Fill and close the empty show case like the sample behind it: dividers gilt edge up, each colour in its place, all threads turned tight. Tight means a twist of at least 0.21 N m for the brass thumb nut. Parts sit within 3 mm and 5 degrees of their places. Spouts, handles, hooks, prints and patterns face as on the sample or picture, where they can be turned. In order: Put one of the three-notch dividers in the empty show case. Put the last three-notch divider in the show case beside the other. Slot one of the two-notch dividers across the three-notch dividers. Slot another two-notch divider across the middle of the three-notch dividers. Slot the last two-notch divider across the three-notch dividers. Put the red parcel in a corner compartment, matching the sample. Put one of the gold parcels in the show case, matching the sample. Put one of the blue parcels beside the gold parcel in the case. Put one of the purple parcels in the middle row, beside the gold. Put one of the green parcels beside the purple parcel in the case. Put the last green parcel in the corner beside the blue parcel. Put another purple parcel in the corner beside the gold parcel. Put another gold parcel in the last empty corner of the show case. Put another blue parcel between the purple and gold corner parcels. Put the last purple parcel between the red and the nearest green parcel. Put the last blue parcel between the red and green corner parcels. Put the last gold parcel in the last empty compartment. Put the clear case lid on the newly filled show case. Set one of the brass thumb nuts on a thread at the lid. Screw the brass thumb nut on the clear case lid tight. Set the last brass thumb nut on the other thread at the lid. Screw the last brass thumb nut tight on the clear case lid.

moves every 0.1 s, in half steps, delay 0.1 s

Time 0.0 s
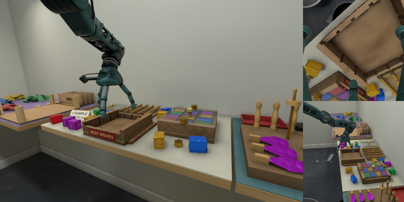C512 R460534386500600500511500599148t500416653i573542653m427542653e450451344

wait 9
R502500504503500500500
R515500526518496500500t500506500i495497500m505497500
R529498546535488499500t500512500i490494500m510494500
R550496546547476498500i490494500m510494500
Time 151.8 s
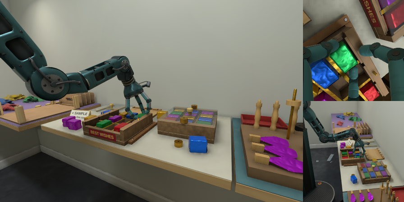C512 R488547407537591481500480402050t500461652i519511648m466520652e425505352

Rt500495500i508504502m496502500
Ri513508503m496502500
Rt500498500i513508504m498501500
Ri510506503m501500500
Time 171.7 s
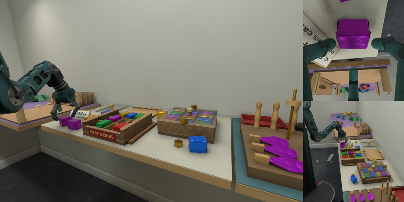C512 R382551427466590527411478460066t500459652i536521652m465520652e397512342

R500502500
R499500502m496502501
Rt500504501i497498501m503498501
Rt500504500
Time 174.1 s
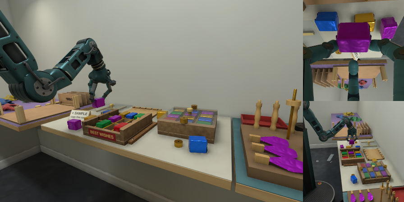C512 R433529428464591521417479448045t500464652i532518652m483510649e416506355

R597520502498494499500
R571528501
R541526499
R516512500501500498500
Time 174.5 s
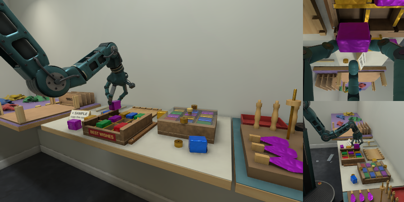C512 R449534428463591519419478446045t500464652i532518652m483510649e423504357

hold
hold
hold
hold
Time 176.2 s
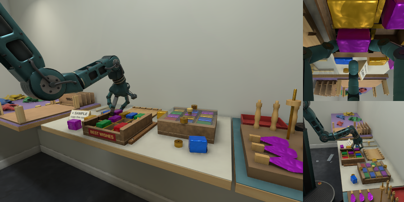C512 R449547428464591519419479446045t500464652i532518652m483510649e421506354

R500502500
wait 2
R500500500t500505499i493496498
Rt500501500i499500500
Rt500499500i501500500m499501500
Rt500498500i501501500m498501500
Rt500498500i501501500m497502500
Rt500497500i502501500m497502500
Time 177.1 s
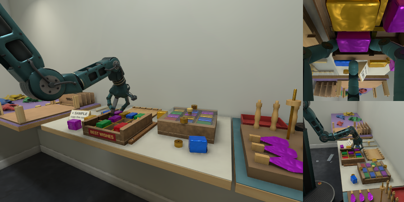C512 R449547428464591520419479446049t500462653i534520652m481511649e421506353

Rt500494500i505503500m489506502
Rt500494500i506503500m486508503
Rt500493500i506504500m487507503
Ri505503500m491505502
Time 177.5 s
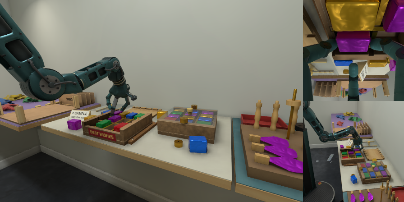C512 R449547428464591520419479446063t500458652i537521652m471517651e421506354

R500494500t500496500
R500482500
R492462501t500501500i499499500
R476440497502498504500t500504500i496498500
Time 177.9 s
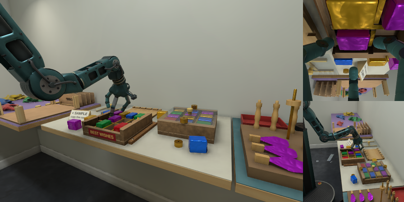C512 R449545428464591520419479446073t500454652i541524652m465520652e421506354

R448440492503496508500t500501500i498499500m497502500
R417460489505496512500
R398486486507494514500t500499500
R396504486507494514500
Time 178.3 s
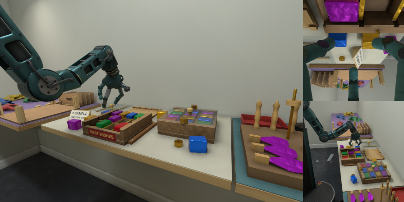C512 R432534426457587522422476442072t500455652i539522652m462522652e416508351

R410520488505496512500
R438534492503496508500
R467532495
R487516499500500503500
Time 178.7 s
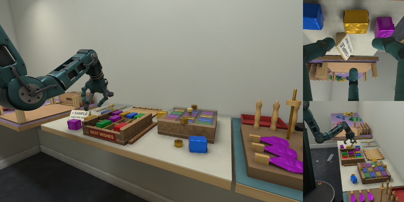C512 R418540424451584523425473439072t500455652i539522652m462522652e409511344

hold
hold
hold
R490520505500498500500
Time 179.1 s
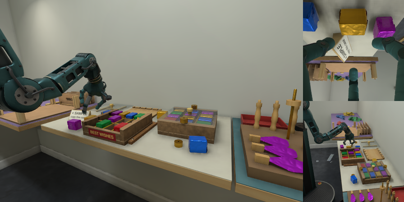C512 R417540425450584523425472440072t500455652i539522652m462522652e409511344

R484538510500496500500
R486538507
R495530503t500503500i498499500m502499500
R500526500i496498500m504498500
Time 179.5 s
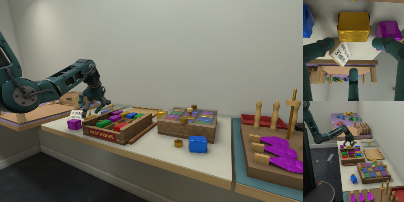C512 R415548426450584522426472438072t500456652i539522652m462522652e408512343

R501522498t500502500i498499500m501499500
R501512498t500503500i496498500m504498500
Rt500500501i501500500m499500500
Rt500500501
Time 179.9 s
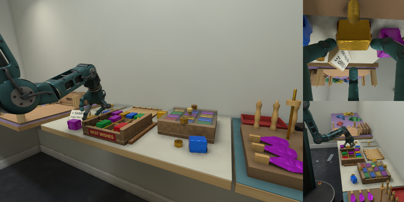C512 R415551426450584522426472439067t500458653i536521652m464521652e408512342

Rt500502500i498499500m502499500
Rt500506499i496498500m504498500
hold
Rt500505500i496498500m504498500
Rt500499500i501500500m504498500
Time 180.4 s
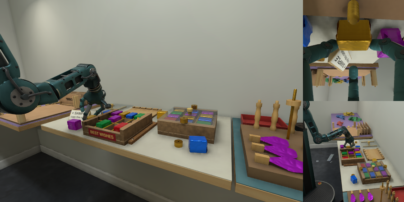C512 R415551426450584522426472439058t500463653i534519653m468518652e408512342

Rt500499500m504498500
Rt500504499i496498499
Rt500509498i490494497m507496498
Rt500513497i484491496m511494496
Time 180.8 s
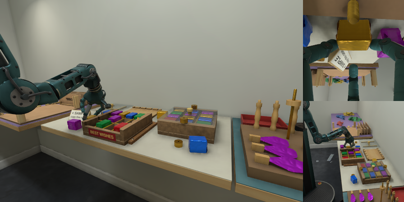C512 R415551426450584522426472439053t500464652i533519652m474515651e408512342

Ri485491496m510494496
R500498500t500513496i484491495m508495497
R500486500t500513497m504498499
R500472500
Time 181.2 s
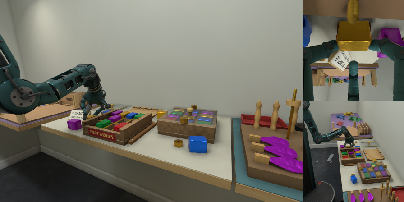C512 R415549426450584522426472439045t500464652i532519652m483510648e408512342

R503450497
R506430490500502500500
R518418473t500511497i486492496m498501501
R531422455498504499500t500510497i487493496
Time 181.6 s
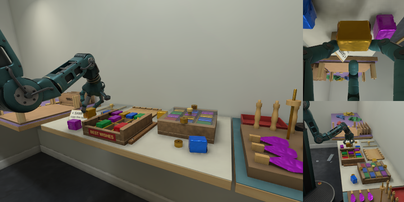C512 R418534422451584523425473440045t500464653i532519652m483510648e409511344

R544444437498504499500i488493497m497502501
R553472424498504499500t500509497
R557496417498504499500
R553512421t500510497
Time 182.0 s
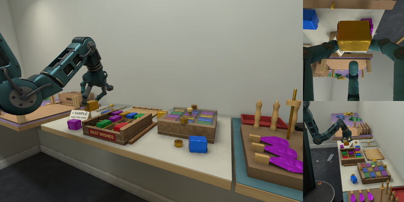C512 R428528408453585525423474443047t500464652i533519652m480511649e411512338

R540526442500502500500t500511497i486492496m501499500
R526534464498502499500t500512497i484491495m503498499
R512524484
Rm502499499
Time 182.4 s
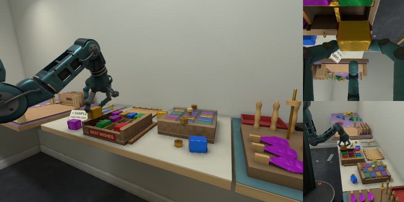C512 R434534399453585525422473444045t500465652i532519652m483510648e409514332

Rt500511497i485492496m499500500
Ri486492496
Rt500510497i487493496m498501501
Rm498501501
hold
R499500502
hold
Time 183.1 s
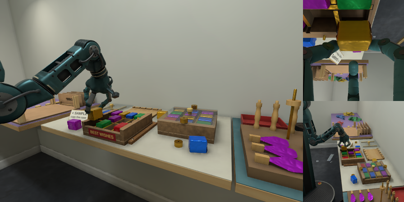C512 R434534399453585525422473444047t500465652i533519652m481511649e409514332

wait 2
R500500500i486493496m501500500
R500504500
R500510500500502500500
R500514500
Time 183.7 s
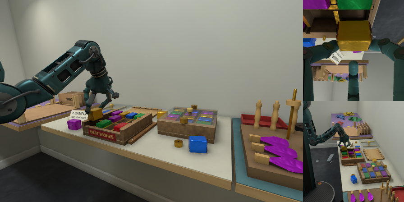C512 R434535399454585525421473444046t500464652i532519652m481511649e409514331

R500520500
R500526500
R500528500
R500526500i487493496m499500500
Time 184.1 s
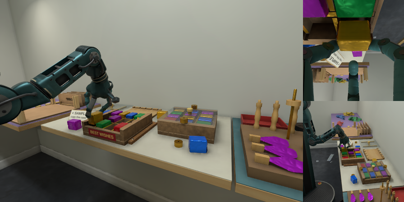C512 R434540399454585525421473444046t500464652i532519652m481511649e407514330

R500526500
R500526500
R498522499
R498516499
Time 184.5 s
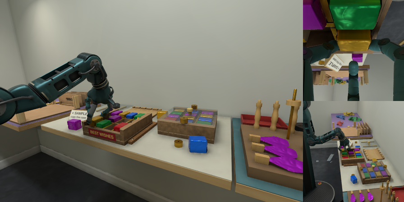C512 R434546399454585525421473444047t500465652i533519652m481511649e406514328

R500508500i486493496m501500500
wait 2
R500500500i486493496
Rt500508498i489495497
Rt500503499i496498499
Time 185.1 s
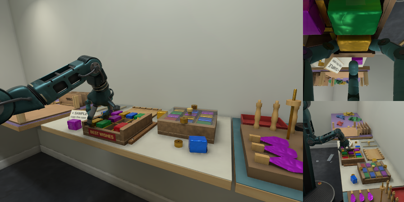C512 R434547399454585525421473444047t500464652i533519652m481511649e405514328

Rt500499500i501500500m499500500
Rt500499500i501501500m498501500
Rt500498500i502501500
Rt500498500i502501500m497502500
Rt500495500i505503500m492504501
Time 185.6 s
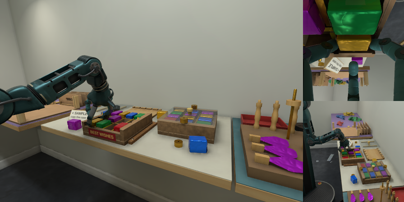C512 R433547399454585525421473444053t500461653i535520653m479512649e405514328

Rt500495500m487507502
Rt500497500i502501500m488507503
Rt500498500m491505502
R500498500m495503501
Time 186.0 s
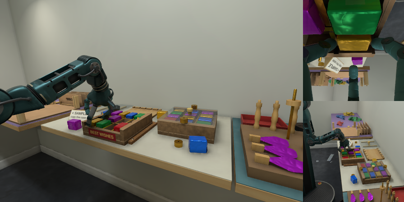C512 R433547399454585525421474444066t500458652i538522652m466519652e405514328

R500486500
R506472500i499499500
R528462490498506499500t500501500
R552458477497514497500t500498500i501501500m496502501
